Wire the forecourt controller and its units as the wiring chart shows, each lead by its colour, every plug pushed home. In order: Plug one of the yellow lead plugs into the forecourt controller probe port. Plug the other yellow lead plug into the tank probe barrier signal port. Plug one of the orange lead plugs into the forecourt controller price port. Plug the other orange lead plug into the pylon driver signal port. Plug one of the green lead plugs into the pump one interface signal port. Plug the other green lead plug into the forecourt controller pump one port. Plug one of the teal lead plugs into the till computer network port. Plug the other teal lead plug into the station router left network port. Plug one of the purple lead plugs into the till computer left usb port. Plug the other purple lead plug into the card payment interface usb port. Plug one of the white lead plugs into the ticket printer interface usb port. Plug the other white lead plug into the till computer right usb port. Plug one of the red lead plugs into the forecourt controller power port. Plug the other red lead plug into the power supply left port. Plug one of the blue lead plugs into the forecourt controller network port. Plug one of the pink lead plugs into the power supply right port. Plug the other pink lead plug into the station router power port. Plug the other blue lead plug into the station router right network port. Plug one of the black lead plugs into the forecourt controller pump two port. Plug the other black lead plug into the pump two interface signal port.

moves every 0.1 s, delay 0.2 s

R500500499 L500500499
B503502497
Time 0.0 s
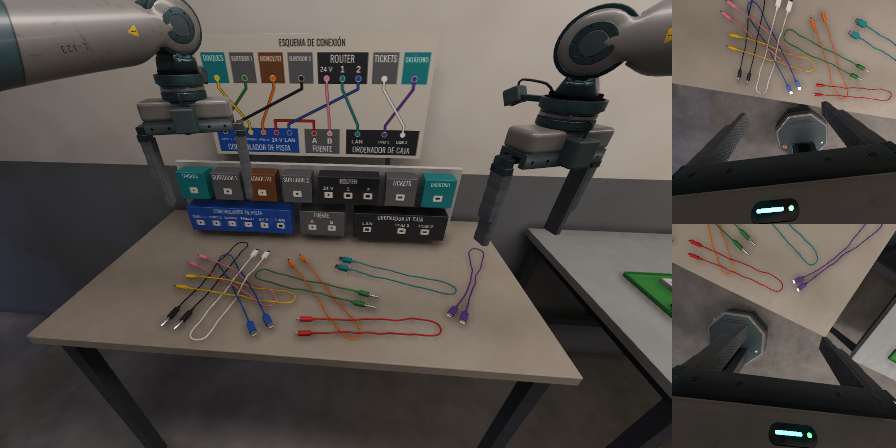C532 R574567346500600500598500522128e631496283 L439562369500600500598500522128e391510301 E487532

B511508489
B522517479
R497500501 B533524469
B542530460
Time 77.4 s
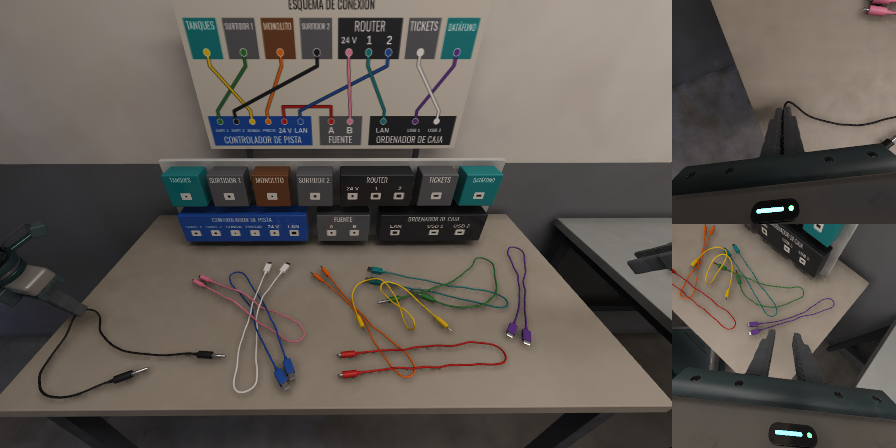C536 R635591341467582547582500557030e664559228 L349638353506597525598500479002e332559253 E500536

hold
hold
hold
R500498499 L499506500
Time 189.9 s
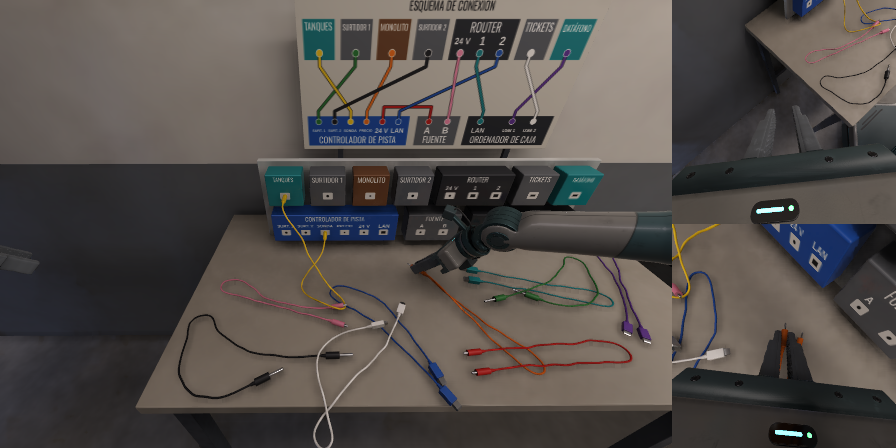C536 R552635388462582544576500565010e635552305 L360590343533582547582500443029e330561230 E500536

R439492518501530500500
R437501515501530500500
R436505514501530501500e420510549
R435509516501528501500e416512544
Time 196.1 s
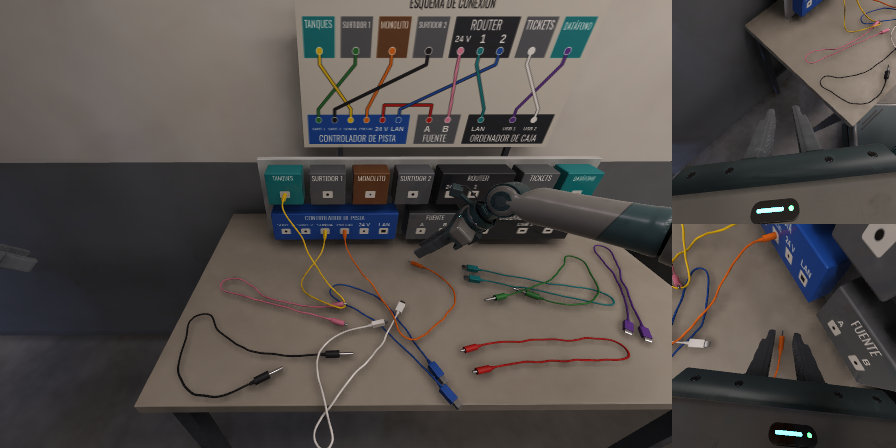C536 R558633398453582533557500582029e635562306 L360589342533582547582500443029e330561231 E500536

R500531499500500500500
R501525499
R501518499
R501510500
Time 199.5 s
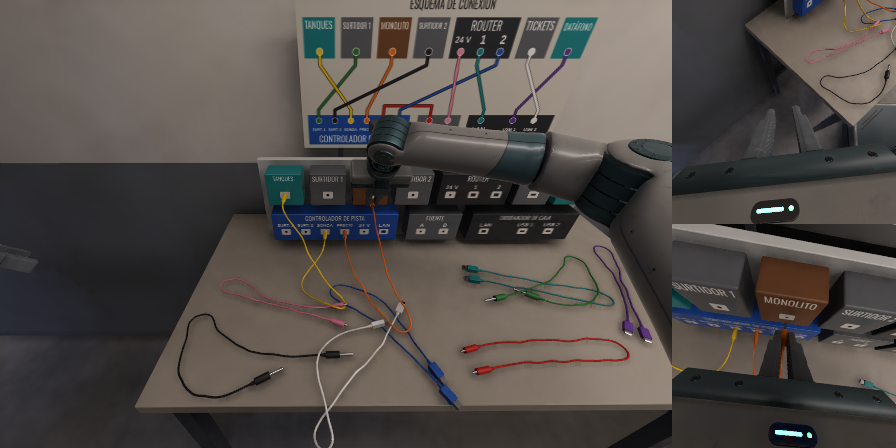C536 R523601411501582557600500500010e597546331 L360590342533582547582500443029e330561230 E500536

R501500500
R501500502
R501500504
R501500505
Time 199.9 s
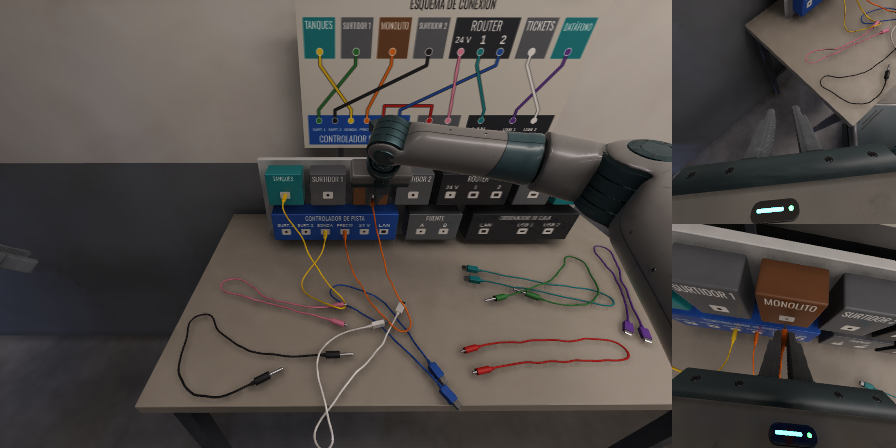C536 R523601412501582557600499500010e596546331 L360590342533582547582500443029e330561230 E500536

R501500506
R501500506
R501500506501500501500
R501500507
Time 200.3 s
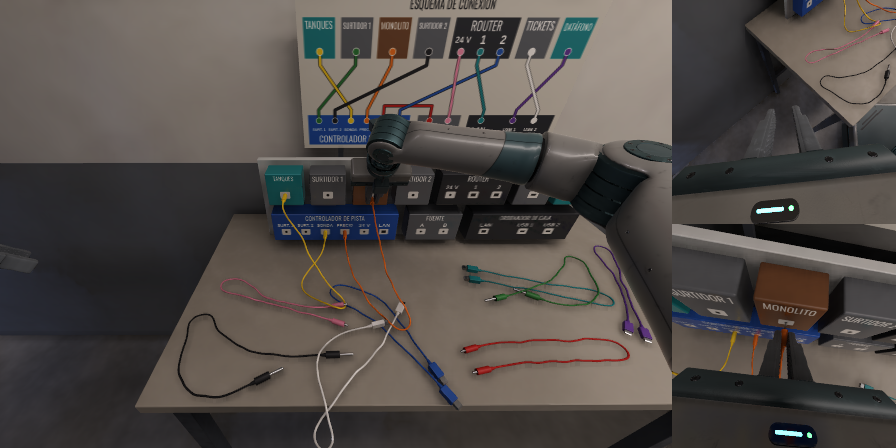C536 R523601414501582557600499500010e595546331 L360590342533582547582500443029e330561230 E500536

R501500508
R501500509
R501500509
R501500510
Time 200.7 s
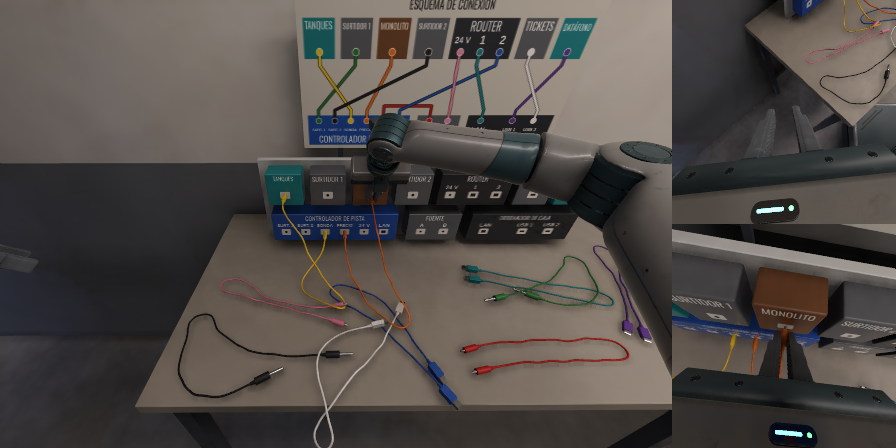C536 R523600416500582557600500500010e595546332 L360590343533582547582500443029e330561231 E500536

R501501511
R501501510
hold
R501500507502500500500
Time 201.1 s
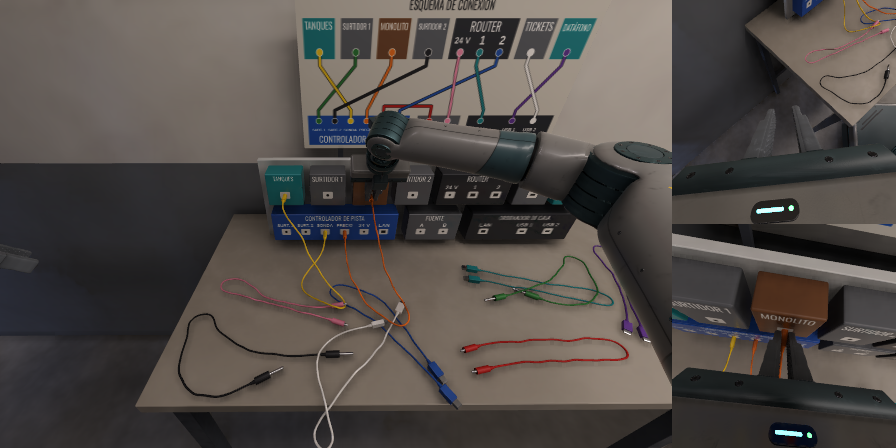C536 R523601418500582557600500500010e593547333 L360590343533582547582500443029e330561231 E500536

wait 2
R501500503501500500500
R501500500501500500519
R501500499
hold
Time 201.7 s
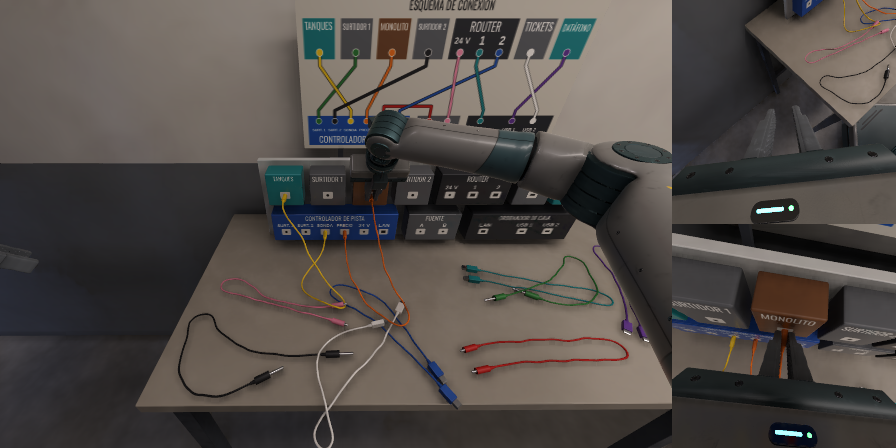C536 R523601418501583556600500500010e593547333 L360590343533582547582500443029e330561231 E500536

hold
R501497495
R502493488
R505487478500498500500e515489493
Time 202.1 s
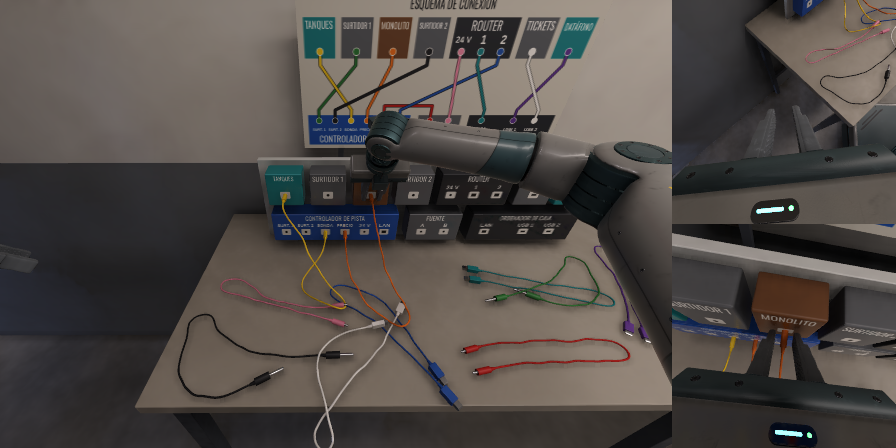C536 R523600417500582557600500500029e594547332 L360590342533582547582500443029e330561230 E500536

R518482467500491500500
R534482461500484500500
R551490463499476501500
R562501469499471501500
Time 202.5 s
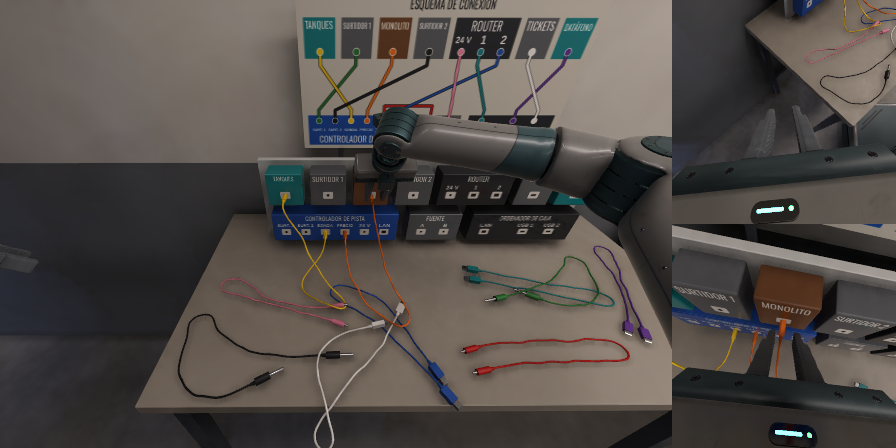C536 R528596408496582557600499508029e604544327 L360590342533582547582500443029e331561230 E500536

R566511475499467501500e576518448
R566516478500465500500e568519446
R562518479500464500500
R558519479501464500500
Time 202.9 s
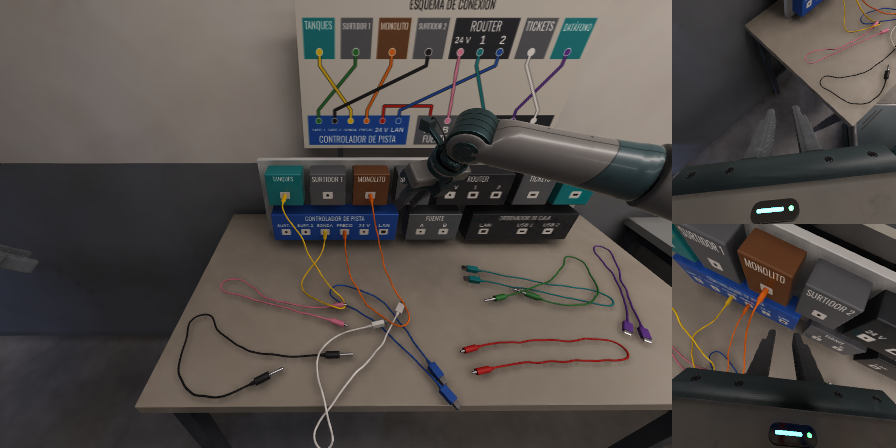C536 R548597399476582551591500542029e629548311 L360590342533582547582500443029e330561230 E500536

R556519479501464501500
R554519478501464501500
R554521476500463501500e519527475 Le501500501
R555522474500462500500
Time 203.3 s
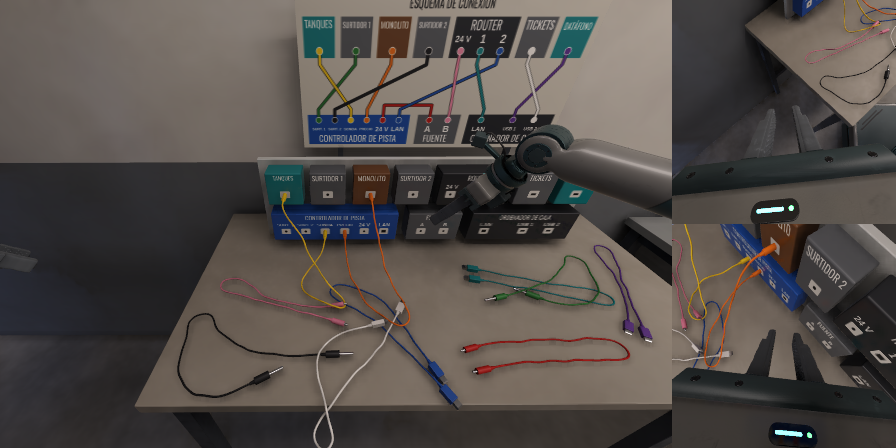C536 R567604392457582538566500575029e643555296 L360589343533582547582500443029e330560231 E500536

R556525471500461500500
R556527468501461500500
R555531465501461500500
R554536462500463500500
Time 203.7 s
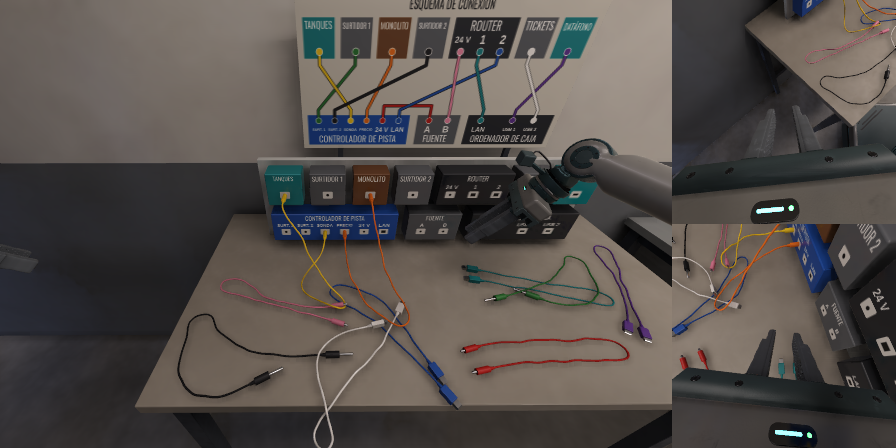C536 R583611384446582519533500594029e646562292 L360590343533582547582500443029e330561231 E500536

R547540463500467500500
R536543467500473500500e498513500
R523540476500480499500
R513534485500486499500
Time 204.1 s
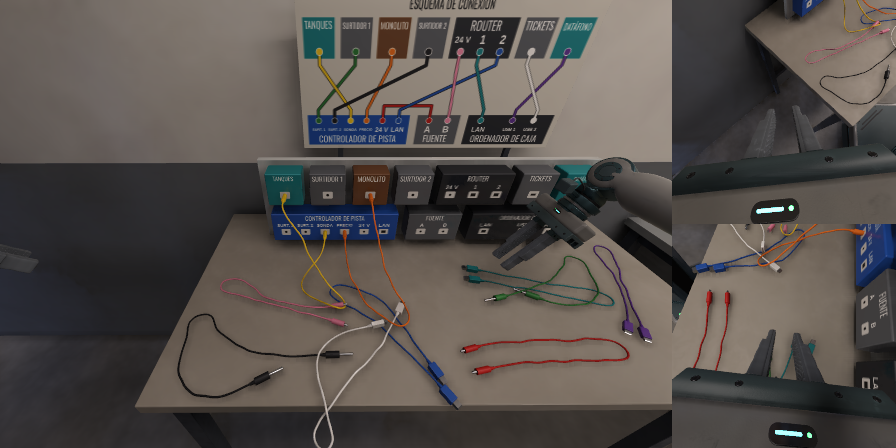C536 R600623372442581496493500600029e647568290 L360590342533582547582500443029e330561231 E500536

R506524493
R502513497500496499500
hold
hold
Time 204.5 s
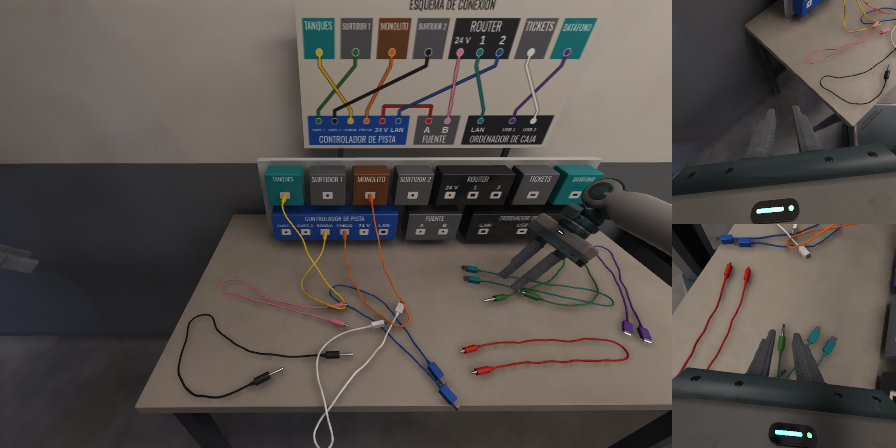C536 R605634367443581487477500597029e645572291 L360590342533582547582500443029e330561230 E500536

hold
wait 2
R499512499
R499524499500501500500
R499532499
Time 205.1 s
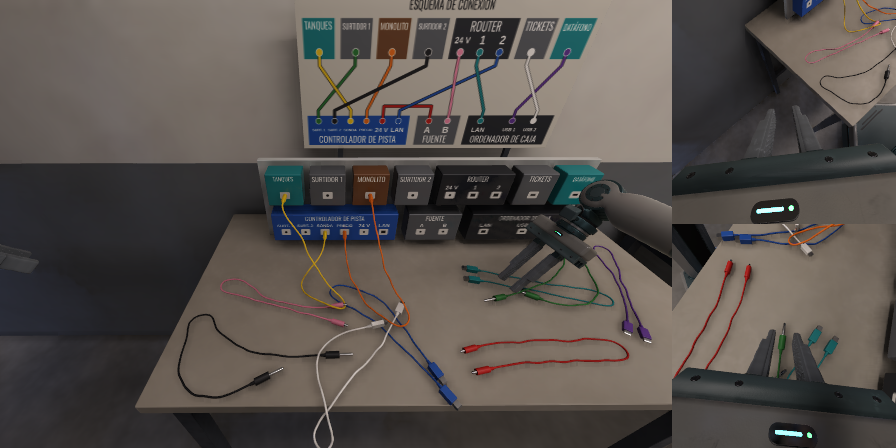C536 R605634367444582487476500597029e645572292 L360590342533582547582500443029e330561230 E500536

R500530499
R500524499
R500518499
hold
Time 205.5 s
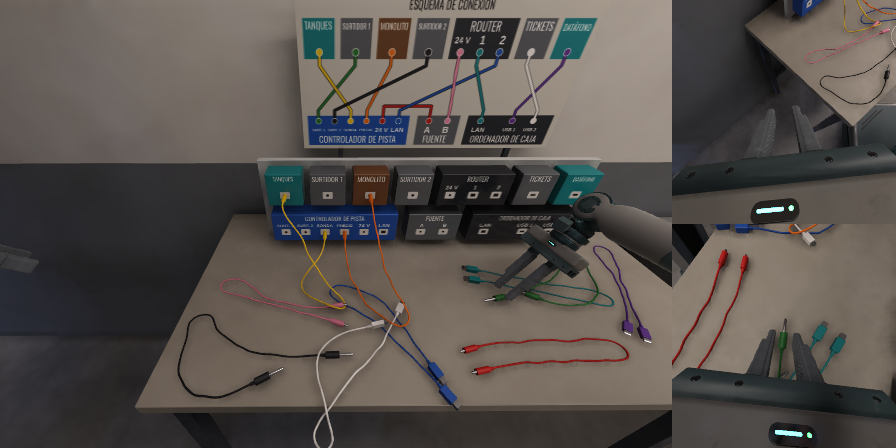C536 R604643367444582487477500597029e644576292 L360590342533582547582500443029e330561230 E500536

R500505500
hold
hold
R500503500500500500470
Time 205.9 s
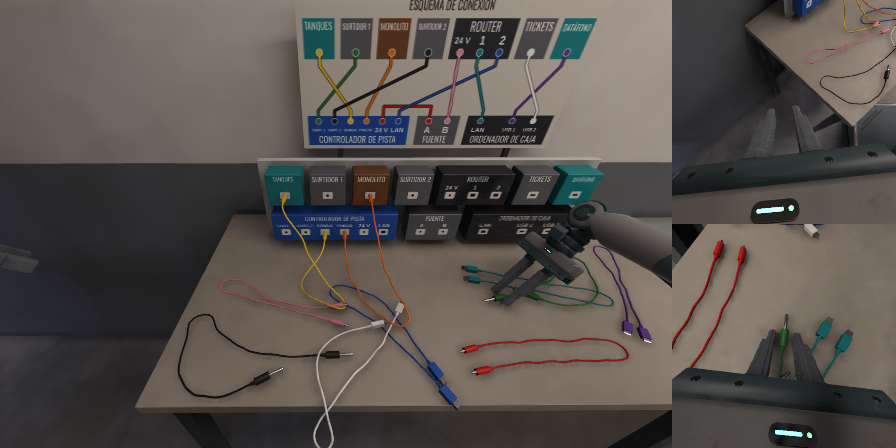C536 R604647367444582487477500597029e644578293 L360590343533582547582500443029e330561231 E500536

hold
R500503499
hold
hold
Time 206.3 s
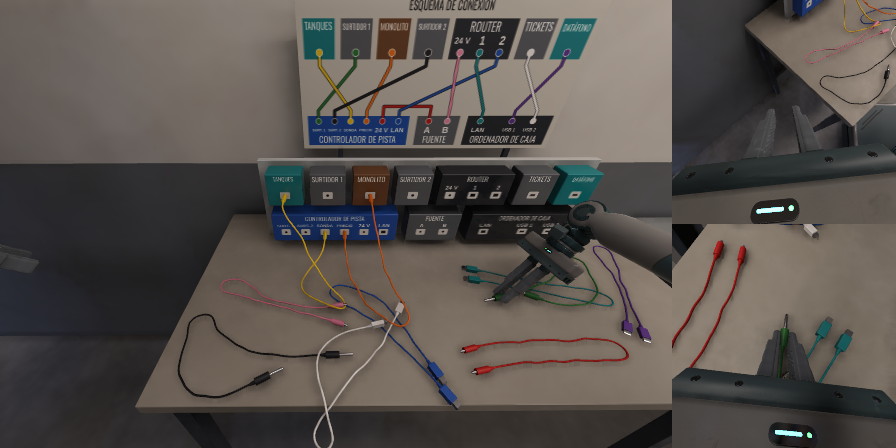C536 R604647368444582487477500597013e643578293 L360590343533582547582500443029e330561231 E500536

hold
R501490501e501492500
R500476503500502499500
R495455509500507500500
R486442515500513500500
R473437521500520500500
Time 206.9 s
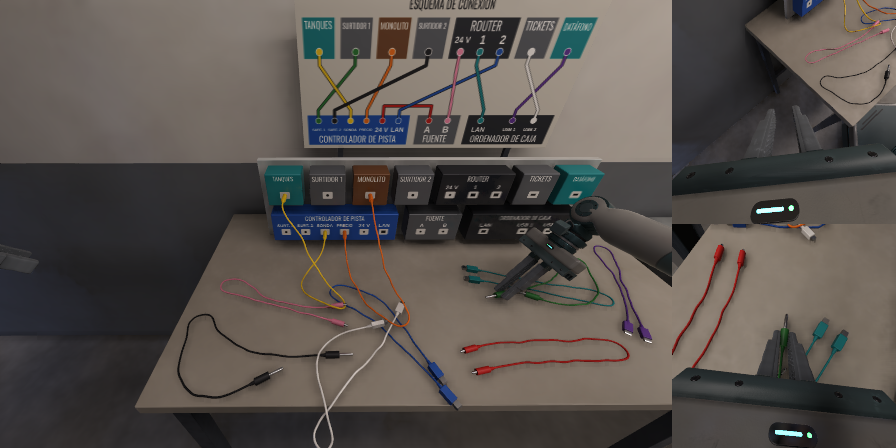C536 R604641369444582488480500598013e644575292 L360590342533582547582500443029e330561230 E500536

R461440525500525500500e506476495
R450447526500529501500e504479498
R443454525501531501500e503481498
R439460523501533501500e500484502
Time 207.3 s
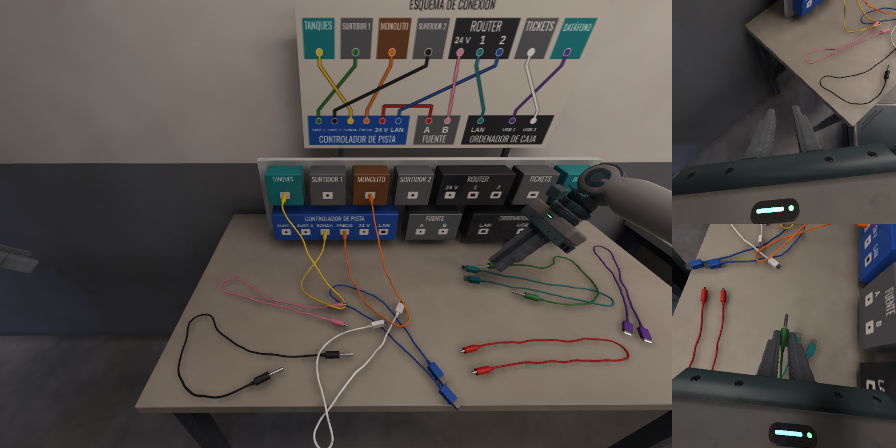C536 R593621377444583503506500600013e646567291 L360590342533582547582500443029e330561231 E500536

R437465521501534501500e497483506
R435470519501534502500
R434473518500534502500
R434477516500534502500
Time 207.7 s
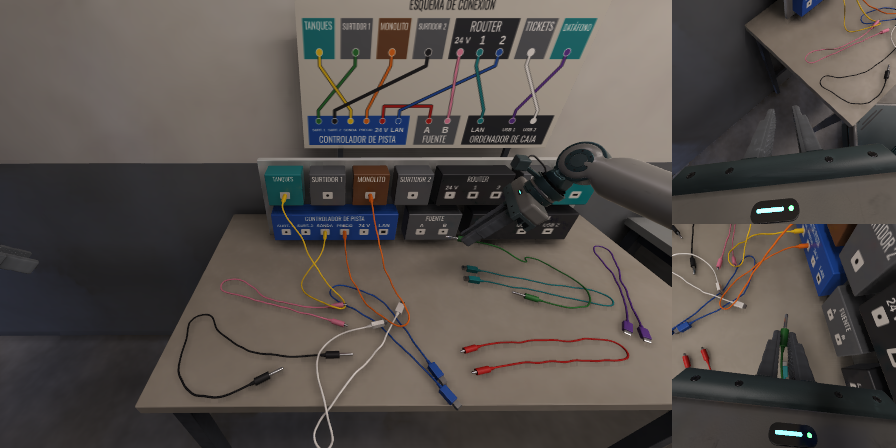C536 R572609385449582525543499590013e645561293 L360590343533582547582500443029e330561231 E500536

R435480514500534501500
R434483513501534501500
R432484512501534501500e453479547
R430486511501534501500
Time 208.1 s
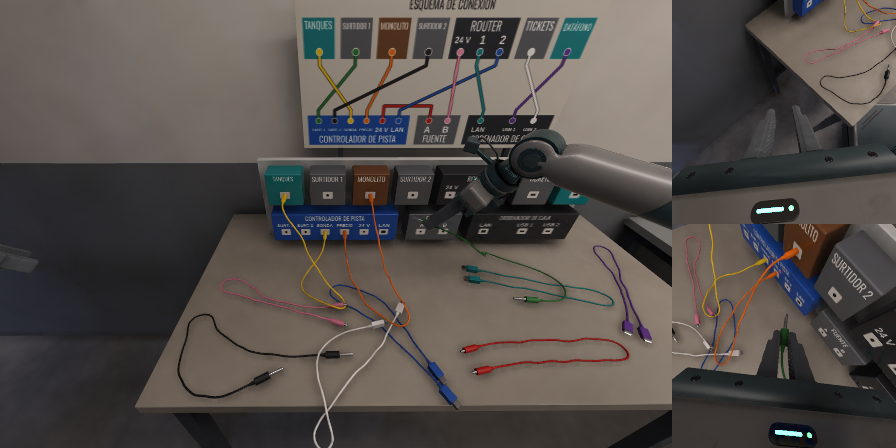C536 R550602390462582543574500567013e637556303 L360590343533582547582500443029e330561231 E500536

R429488510500533500500
R428491509500532500500
R427494509501530500500e412485550
R425498510501528500500e406487544
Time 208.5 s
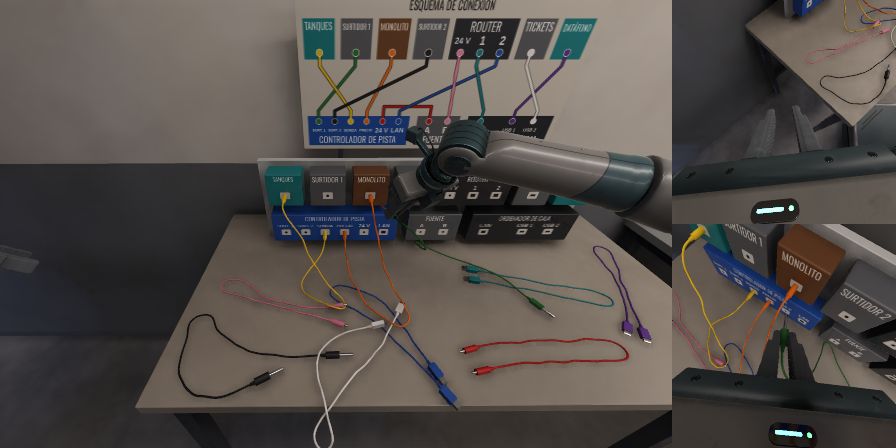C536 R530598394478582553592500539013e623551317 L360590342533582547582500443029e330561231 E500536

R425503511501525500500e403493537
R434507516501519501500e414499527
R447510522501513501500
R467510525
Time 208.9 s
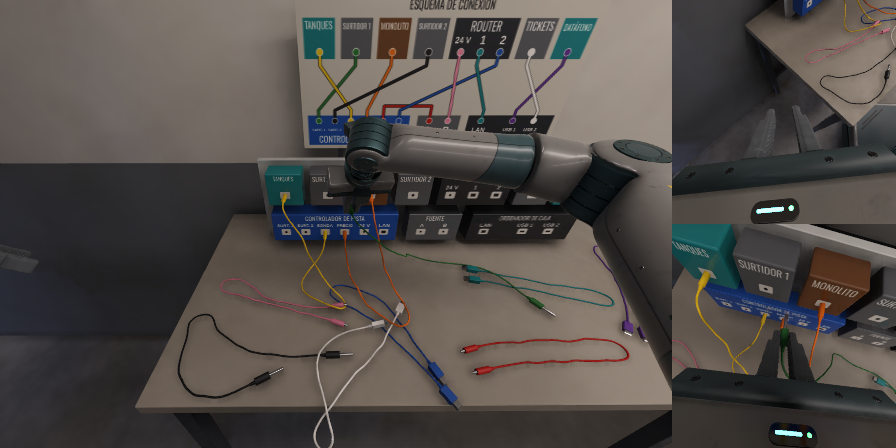C536 R505598398496582557600499508013e593546332 L360590342533582547582500443029e330561230 E500536

R484507524
R495504517
hold
hold
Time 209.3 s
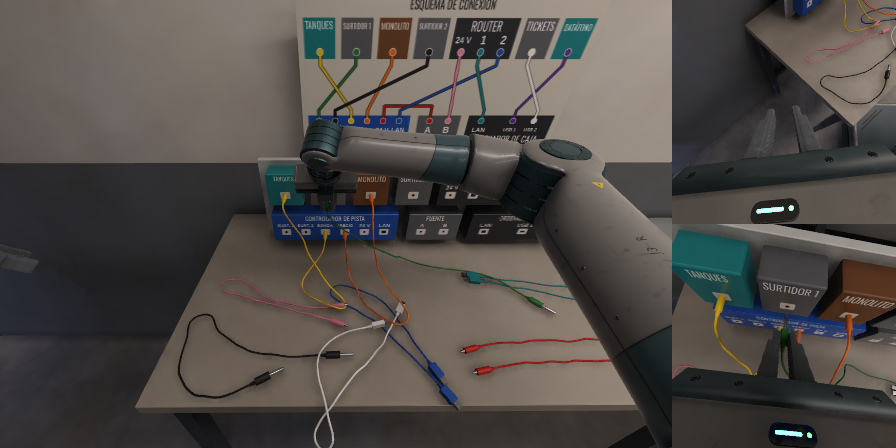C536 R493601407500582558600500500013e572548337 L361590342533582547582500443029e330561230 E500536

hold
R502500499
hold
hold
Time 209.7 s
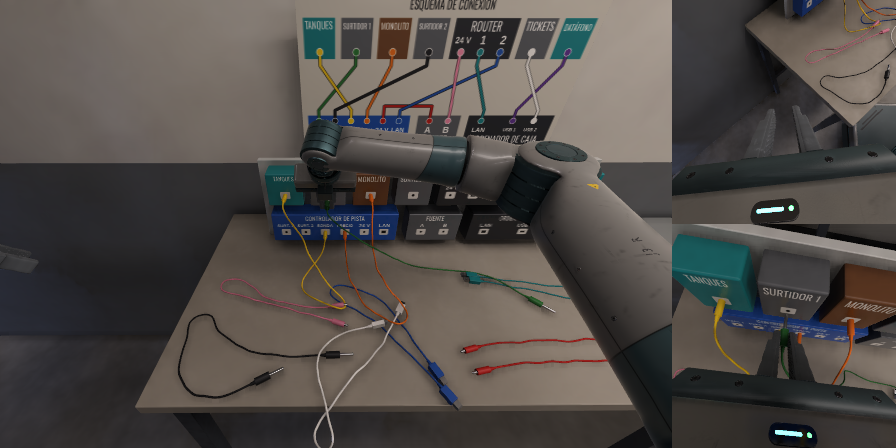C536 R493601408500581558600500500013e572548338 L360590342533582547582500443029e330561230 E500536

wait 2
R501500501
R502499504
R502499506
R501499506
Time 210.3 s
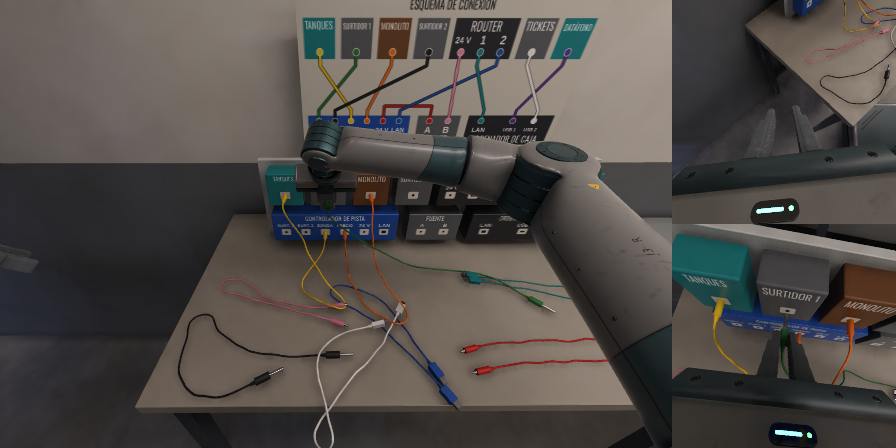C536 R493601408500582558600500500013e572549338 L360590342533582547582500443029e330561230 E500536

R501500506
R501500506
R501499507
R501499507
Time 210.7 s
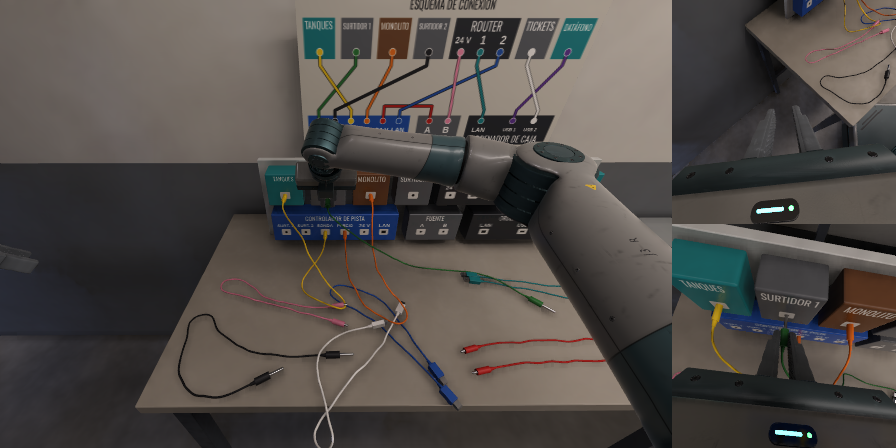C536 R493601411500582558600500500013e571549338 L360590342533582547582500443029e330561230 E500536

R501500507
R501500506
R501500508
R501500509
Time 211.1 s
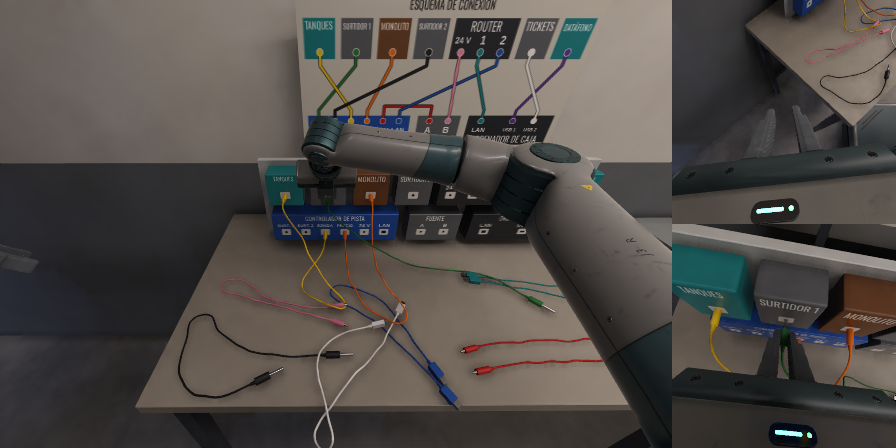C536 R493601413500582558600500500013e570549338 L360590342533582547582500443029e330561231 E500536

R501500508
R501500508
R501500510
R501500512
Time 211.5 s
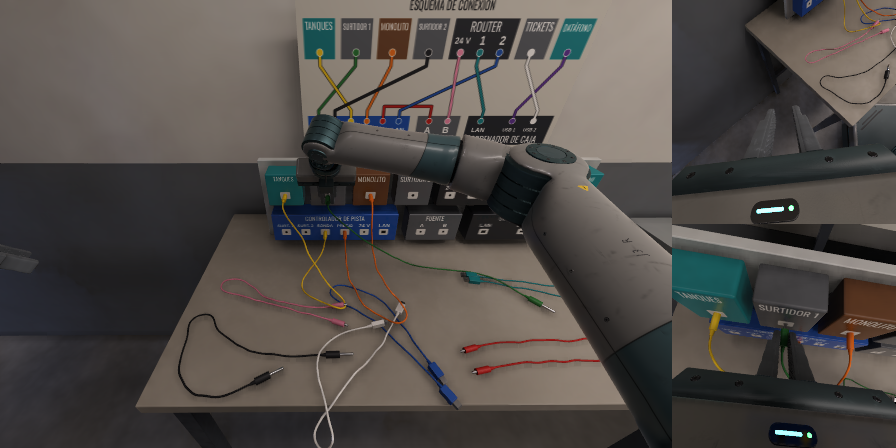C536 R493601415500582557600500500013e569549338 L360590343533582547582500443029e330561231 E500536

R502500513502500500500
R502500512
R502500509
hold
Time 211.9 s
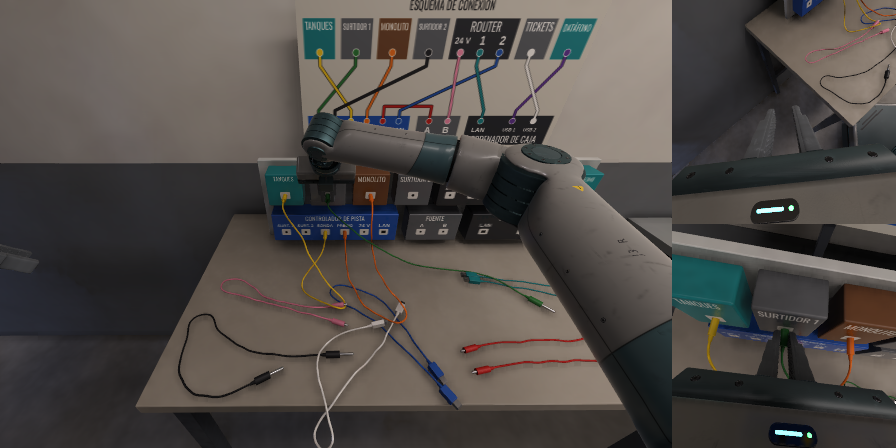C536 R493601417500582557600500500013e568550339 L360590343533582547582500443029e330561231 E500536

hold
hold
R501500503501500500500e499497500 L513502502
R501500500500500500516e502496499 L527504503500501500500
R501500499 L547508505500505500500
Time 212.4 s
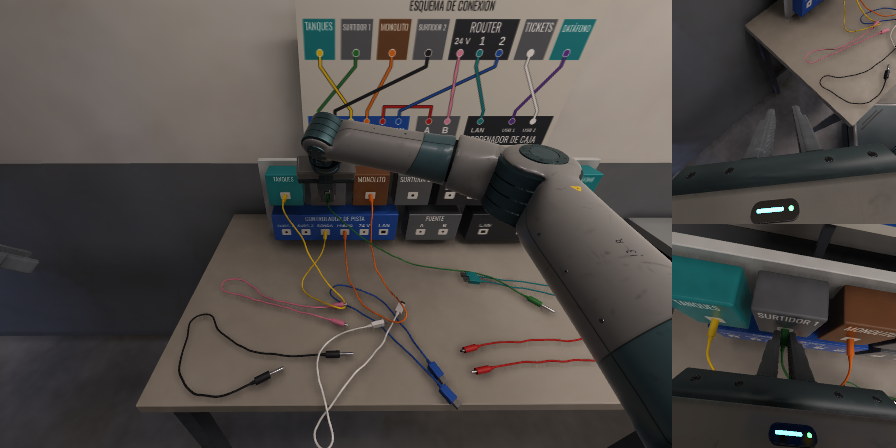C536 R493601418500582557600500500013e567550339 L360590343533582547582500443029e330561231 E500536

R501499497 L561510507500509500500
R502493487 L573511507500513500500
R506485477 L579511507500516500500
R517478465501498501500 L582512507500519500500
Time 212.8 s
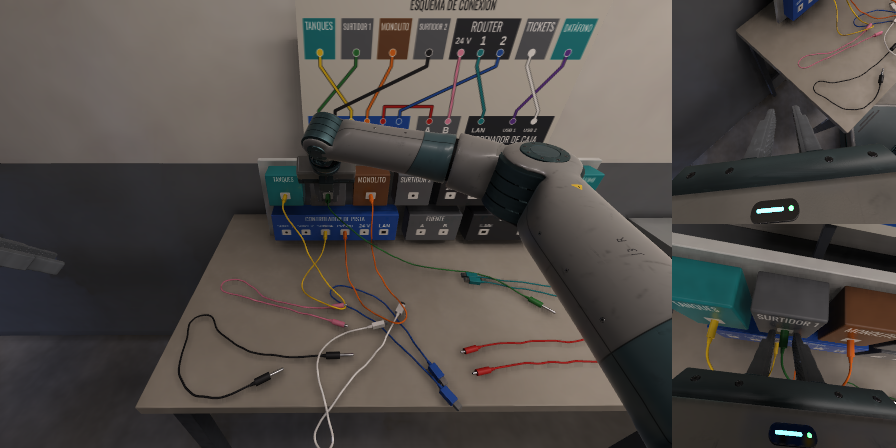C536 R493601417500583556600500500029e568549338 L376593344536582545578500438029e330558236 E500536

R531476457500496500500 L582512508500521500500
R548478454500495500500e563486485 L581512508500522499500
R561482456499494500500e573489479 L581512508501523499500
R569488460499493500500e581494472 L580513507501525499500
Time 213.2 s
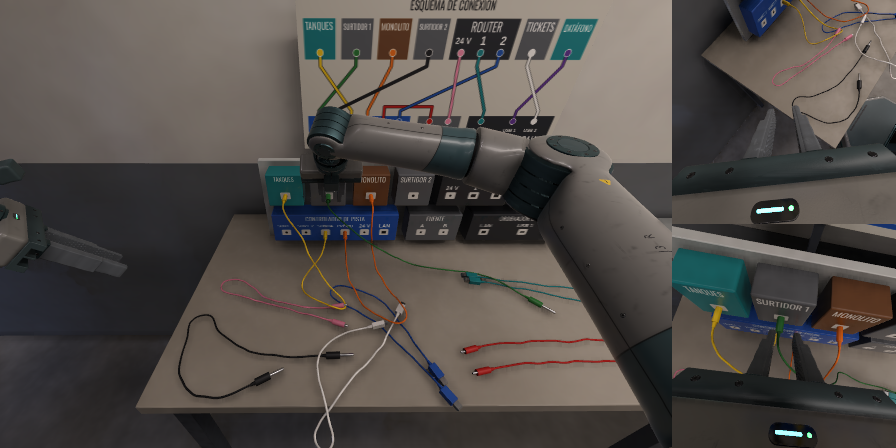C536 R499595406499582557600500503029e582545335 L402597347544582536563500423029e332553252 E500536

R573491464499492500500e582499466 L579512508501526500500e522483567
R575494466499491500500e581502460 L579513508500526500500e528485571
R576496468499490500500e579505454 L578512508500526500500e533489572
R576498468499490500500e577508448 L577513507500526499500e539493572
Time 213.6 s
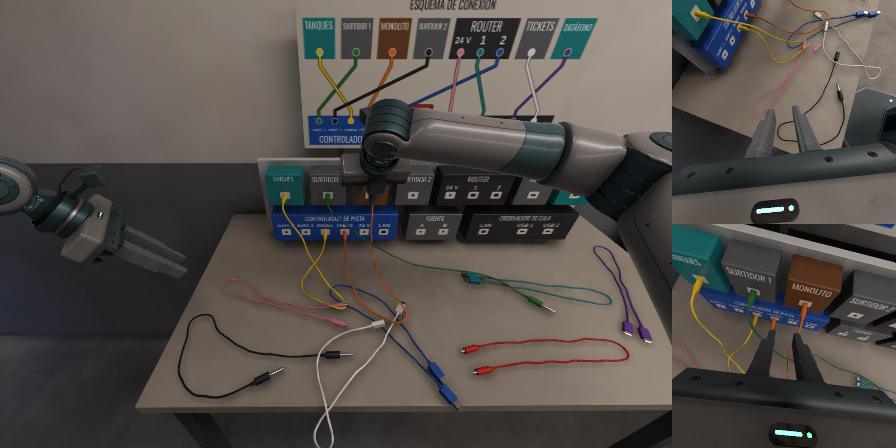C536 R518590394495582557600500510029e602543328 L426601349552582524542500409029e337549268 E500536

R576499469499490500500e573509443 L576512507500526499500e545496571
R576499469499490500500e569511438 L576512507500527499500e551499570
R575499469500489500500e564511433 L576512507501527500500e556503568
R575500469500489500500 L576513507501526500500e562507566
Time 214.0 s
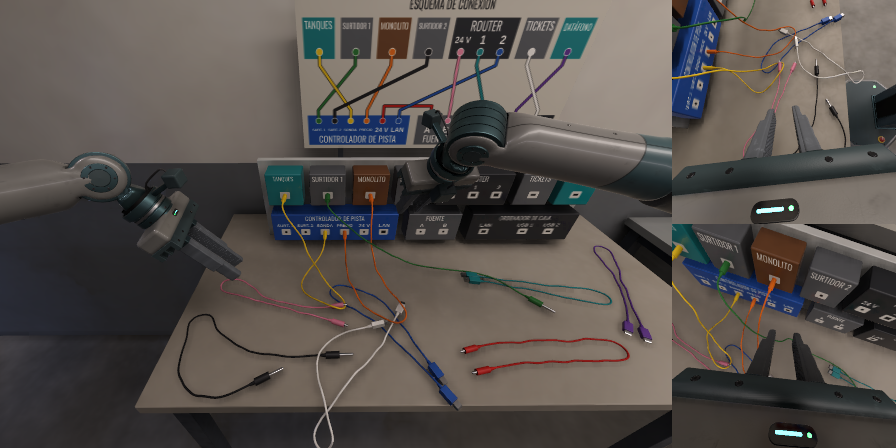C536 R543589384488582556598500521029e628545311 L451605352557582507513499401029e349546292 E500536

R575500469500489500500 L576513508501525499500e565510561
R575500469500490500500 L575513508500525499500e572512558
R574500468500490500500 L575513508500525499500e576515553
R574501468500490500500 L575514507501524500500e580514547
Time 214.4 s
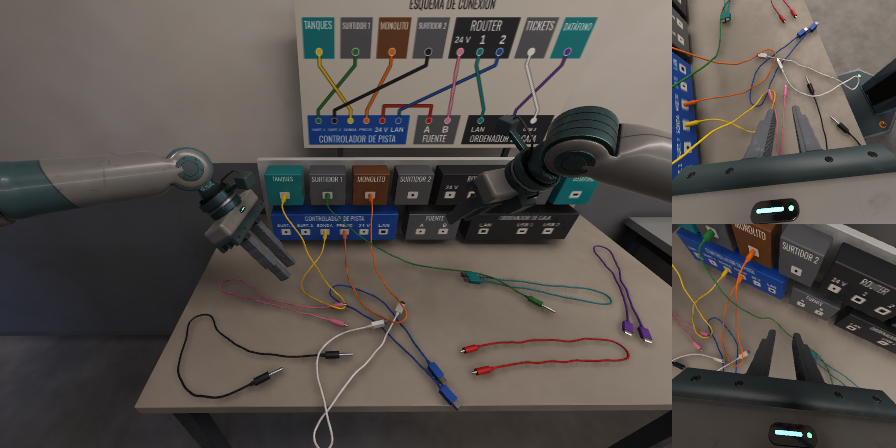C536 R568589374481582554594500533029e648549288 L477609355556582489482499402029e369547314 E500536

R574501468500490500500 L575513507501523500500e584514541
R573501467500490500500 L575514507501521500500e588515535
R573500466500491499500 L576514508501520499500e592516529
R573501465500492499500 L576516508501519499500e595519522
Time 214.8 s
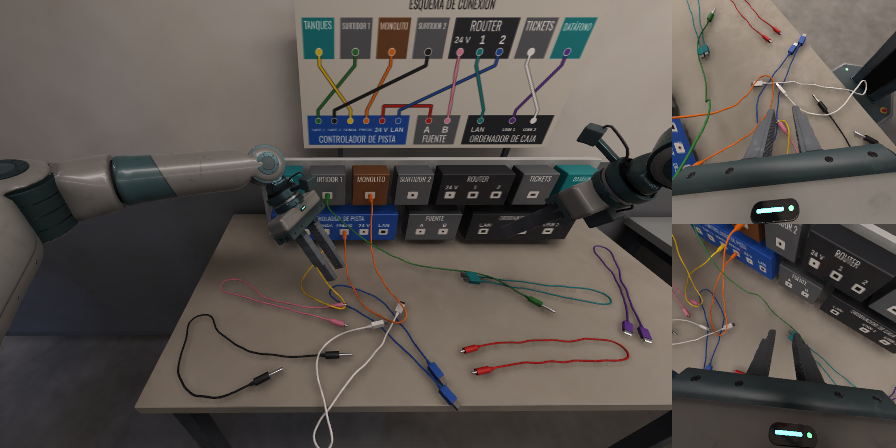C536 R596589362474582552589500545029e661554256 L505614358550582471451499413029e403553334 E500536

R571500465500493499500 L575516508501517499500e598517515
R564501467500494500500 L567517506501514500500
R554500471500495500500 L557516505501511500500
R539500476 L541515504501508500500
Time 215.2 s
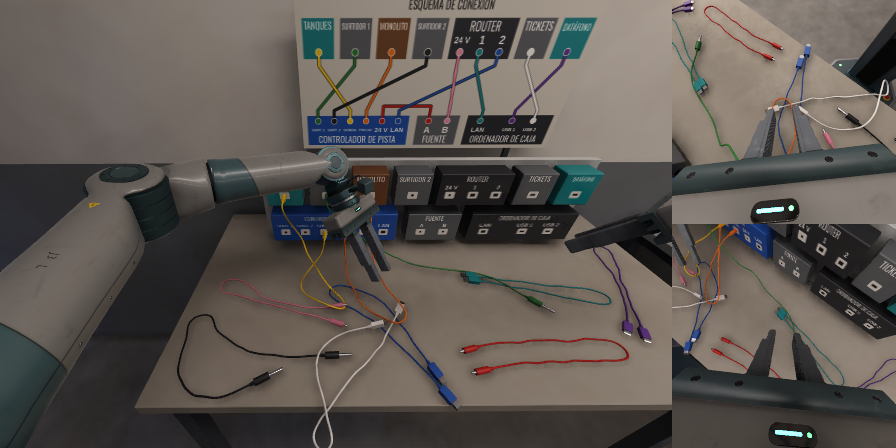C536 R620590350469582549585500553029e664556236 L530620361543581461433499426029e435559340 E500536

R526500482499498499500 L527513504501505500500
R514500489 L513509502
L505505501
hold
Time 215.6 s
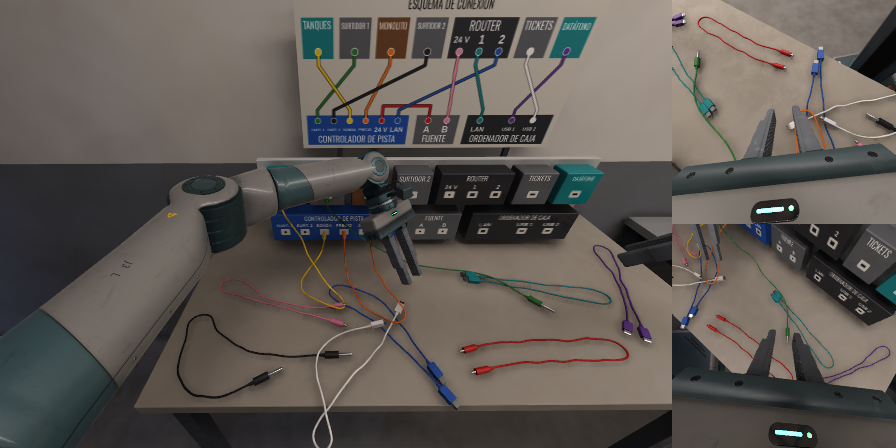C536 R633590343467581548582500557029e664557230 L544624362539582457426499432029e450562339 E500536

hold
hold
hold
hold
R498499499 L498499499
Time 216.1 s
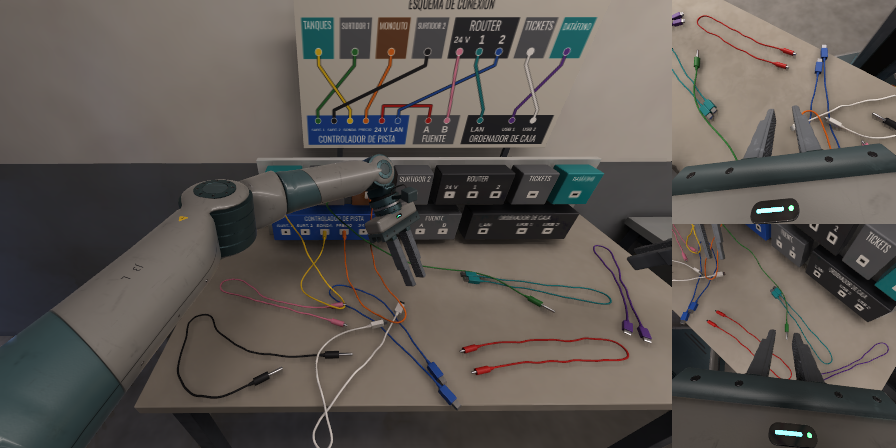C536 R635590342468582547582500557029e664557229 L545625362538582457426500433029e453563338 E500536

R497499499 L497499499
hold
hold
hold
hold
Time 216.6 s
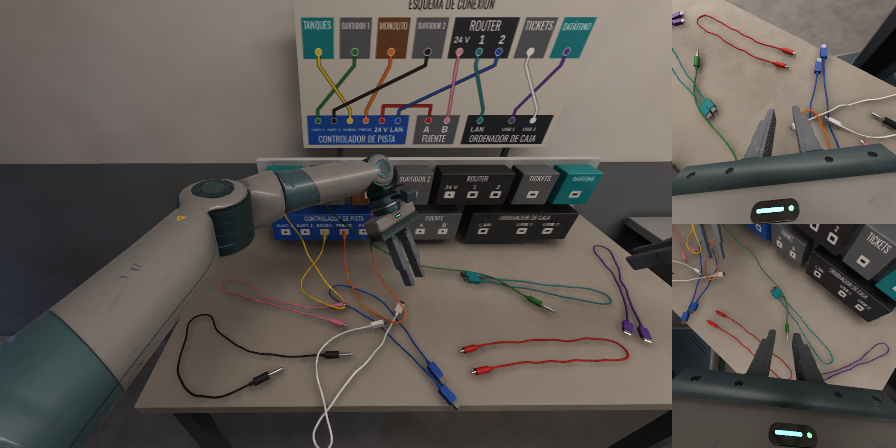C536 R634590342468582547582500557029e664557229 L545625362538582457426500433029e452563339 E500536

B500498500
L499500499 B500491500
B500481500
B500471500
B500462500
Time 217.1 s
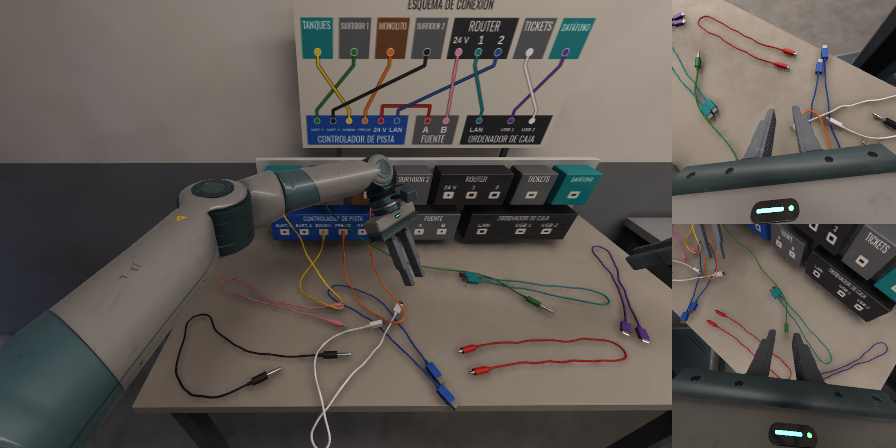C536 R634589342468582547582500557029e665557229 L545625362539582457426500433029e453563339 E500536

B499455500
B499448500
B500443500
B500439500
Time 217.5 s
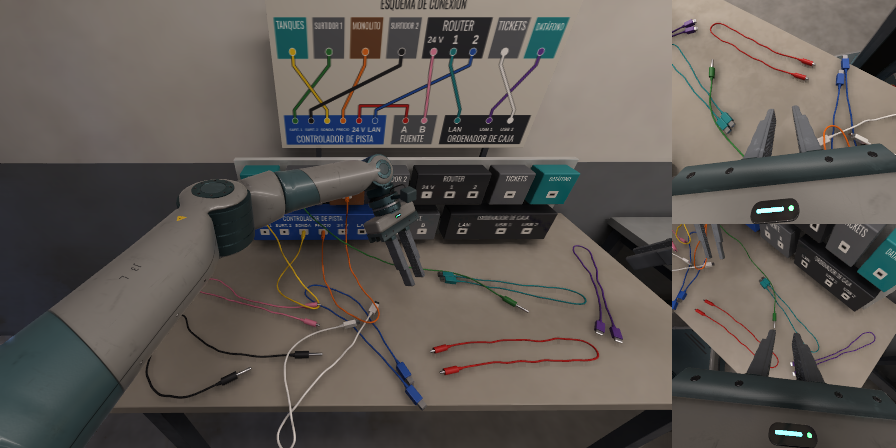C536 R634590342468582547582500557029e662557229 L545625362539582457426500433029e450563339 E500536

B500438500
B500438500
B499440500
B499443500
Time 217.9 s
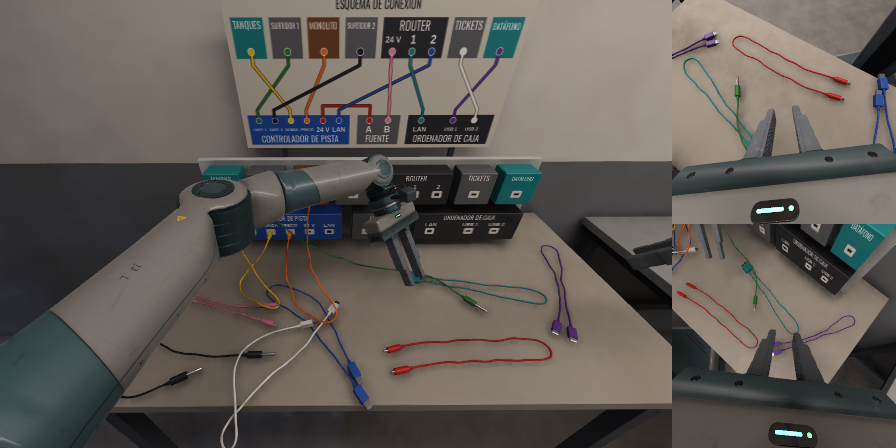C536 R634590342468582547582500557029e664557229 L545625362538582457426500433029e452563339 E500536

B500448500
B500454499
L498500500 B500461500
B500470500
